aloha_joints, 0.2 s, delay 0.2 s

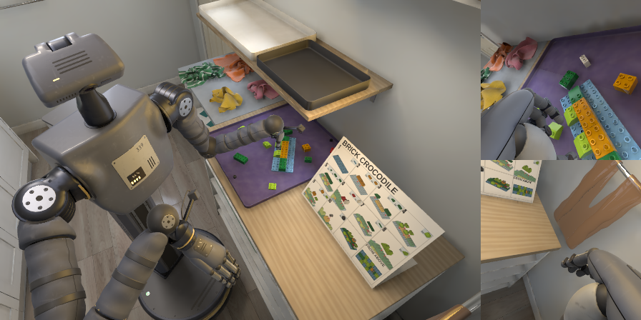R joints 64 36 -72 136 -141 101 -103, 419 -75 229, 0 0 -100, 99 15 0, 96, tips 15 -12 123, 21 106 124, 4 106 125, -13 107 122, -28 104 102. L joints -4 18 32 115 -21 -114 70, 294 550 93, -1 0 -100, 37 -93 0, 27, tips 15 -18 124, 15 -76 125, 6 -43 74, -10 -40 66, -22 -39 60. Torso joints 777. Base. Camera 676 -266 976, -40 54 -74, 85 53 -7
[-0.063, 0.317, 0.559, 2.014, -0.370, -1.995, 1.225, 0.28, 0.015, -0.018, 0.124, 0.015, -0.076, 0.125, 0.006, -0.043, 0.074, -0.010, -0.040, 0.066, -0.022, -0.039, 0.060, 1.120, 0.630, -1.253, 2.372, -2.457, 1.758, -1.800, 1.00, 0.015, -0.012, 0.123, 0.021, 0.106, 0.124, 0.004, 0.106, 0.125, -0.013, 0.107, 0.122, -0.028, 0.104, 0.102, 0.777, 0.000, 0.000, 0.000]

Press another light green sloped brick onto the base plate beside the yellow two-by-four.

[-0.042, 0.298, 0.579, 2.018, -0.407, -2.006, 1.213, 0.28, 0.015, -0.018, 0.124, 0.015, -0.075, 0.125, 0.006, -0.043, 0.074, -0.010, -0.040, 0.066, -0.021, -0.039, 0.060, 1.120, 0.631, -1.252, 2.372, -2.457, 1.758, -1.800, 1.00, 0.015, -0.012, 0.123, 0.021, 0.106, 0.124, 0.004, 0.106, 0.125, -0.013, 0.107, 0.122, -0.028, 0.104, 0.102, 0.776, 0.000, 0.000, 0.000]
